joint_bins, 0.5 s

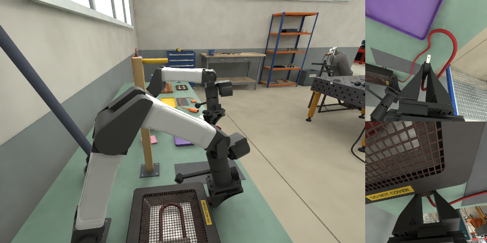R joints 16 22 100 44 96 20, 423 -200 21, 26 -4 -96, 9 100 -2, 27. L joints 15 44 47 79 70 -59, 506 156 103, 6 -37 -93, 97 24 -3, 13. Camera 273 -578 513, 11 89 -44, 99 -13 -1

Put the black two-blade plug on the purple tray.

128 128 129 129 128 128 144 128 128 128 128 128 128 29
